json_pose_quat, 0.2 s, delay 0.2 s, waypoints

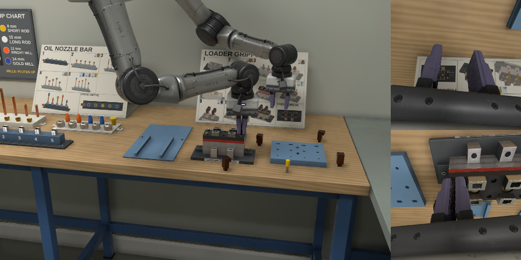R 414 -63 105, 0 0 -100, -99 -13 0, 5. L 530 155 123, 0 -1 -100, -99 15 0, 38. Base. Camera 500 -1310 573, -17 92 -36, 98 18 0
{"right": {"position": [0.414, -0.063, 0.105], "rotation": [0.001, -0.750, 0.661, 0.000], "gripper": 0.005}, "left": {"position": [0.530, 0.155, 0.123], "rotation": [0.003, 0.654, -0.757, 0.001], "gripper": 0.038}, "base": [0.000, 0.000, 0.000]}

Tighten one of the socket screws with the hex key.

{"right": {"position": [0.414, -0.062, 0.104], "rotation": [-0.004, -0.706, 0.708, 0.000], "gripper": 0.000}, "left": {"position": [0.530, 0.155, 0.124]}}
